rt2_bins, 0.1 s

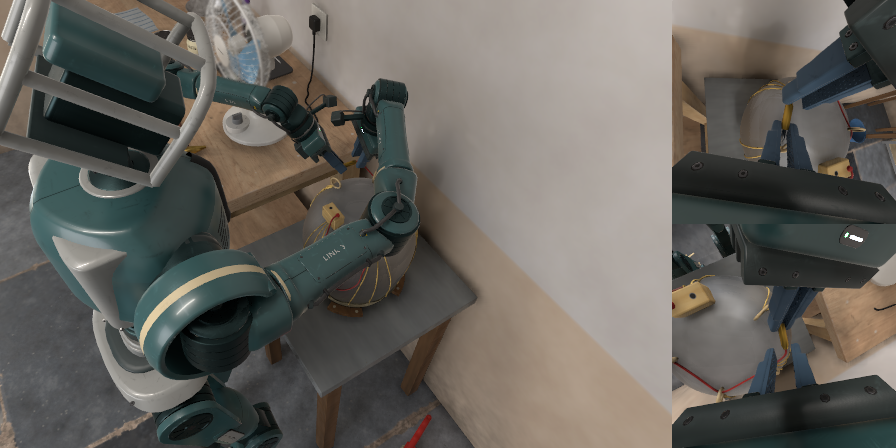R 528 101 355, -5 27 -96, 24 94 25, 22. L 490 122 330, 49 -43 -76, -38 -89 26, 10. Base. Camera -4 -539 1118, 38 51 -77, 83 -56 4

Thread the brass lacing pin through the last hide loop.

0 128 129 126 128 128 128 205 128 128 128 128 128 128 254 128 128 128
